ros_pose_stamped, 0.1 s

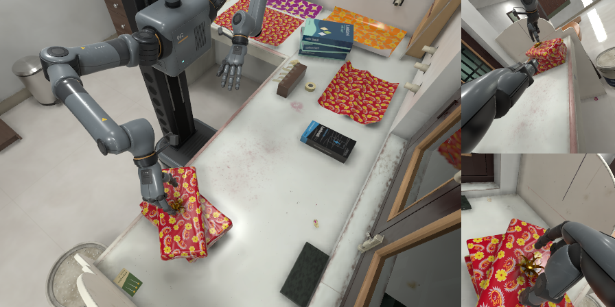R 513 -567 1034, 24 19 -95, 53 -85 -4, 50, tips 17 1 124, 28 91 125, 6 44 75, -13 40 66. L 356 -39 1037, 9 -23 -97, -42 87 -25, 28, tips 58 -103 74, 33 -143 96, 6 -153 101, -22 -144 97. Camera 837 -724 1759, -32 45 -84, 81 58 0
right_pose: {position: {x: 0.5128, y: -0.5669, z: 1.0344}, orientation: {x: -0.951, y: -0.268, z: -0.143, w: 0.062}}
right_gripper: {position: 0.0496}
right_thumb: {thumb_x: 0.0165, thumb_y: 0.0014, thumb_z: 0.1237}
right_index: {index_x: 0.0276, index_y: 0.0909, index_z: 0.1254}
right_middle: {middle_x: 0.0056, middle_y: 0.0440, middle_z: 0.0749}
right_ring: {ring_x: -0.0131, ring_y: 0.0402, ring_z: 0.0663}
left_pose: {position: {x: 0.3560, y: -0.0394, z: 1.0373}, orientation: {x: -0.219, y: 0.968, z: -0.123, w: 0.019}}
left_gripper: {position: 0.0281}
left_thumb: {thumb_x: 0.0579, thumb_y: -0.1031, thumb_z: 0.0738}
left_index: {index_x: 0.0333, index_y: -0.1425, index_z: 0.0964}
left_middle: {middle_x: 0.0056, middle_y: -0.1530, middle_z: 0.1013}
left_ring: {ring_x: -0.0219, ring_y: -0.1443, ring_z: 0.0972}

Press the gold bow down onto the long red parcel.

right_pose: {position: {x: 0.4989, y: -0.5506, z: 1.0362}, orientation: {x: -0.951, y: -0.266, z: -0.138, w: 0.078}}
right_thumb: {thumb_x: 0.0167, thumb_y: 0.0015, thumb_z: 0.1237}
right_index: {index_x: 0.0280, index_y: 0.0910, index_z: 0.1254}
right_middle: {middle_x: 0.0056, middle_y: 0.0441, middle_z: 0.0744}
right_ring: {ring_x: -0.0132, ring_y: 0.0402, ring_z: 0.0664}
left_pose: {position: {x: 0.3561, y: -0.0393, z: 1.0373}, orientation: {x: -0.219, y: 0.968, z: -0.123, w: 0.019}}
left_gripper: {position: 0.0285}
left_thumb: {thumb_x: 0.0579, thumb_y: -0.1030, thumb_z: 0.0739}
left_index: {index_x: 0.0336, index_y: -0.1422, index_z: 0.0967}
left_middle: {middle_x: 0.0056, middle_y: -0.1529, middle_z: 0.1013}
left_ring: {ring_x: -0.0222, ring_y: -0.1442, ring_z: 0.0973}
